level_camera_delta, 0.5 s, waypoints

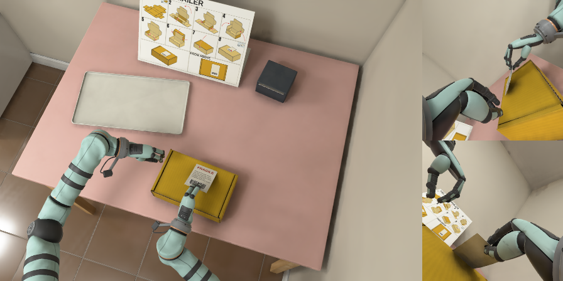R -51 1163 318, 34 50 79, 23 -86 45, 0, tips 12 35 104, 18 43 105, 3 45 104. L -175 1158 408, 42 91 2, -91 42 -4, 5, tips 13 -30 105, 18 -48 105, 3 -48 105. Base. Camera 2080, 0 93 38, 100 0 0

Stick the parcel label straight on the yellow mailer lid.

R496530489494500501500t501512495i499491496m501496497 L500500501500500500499t500500500m500500499
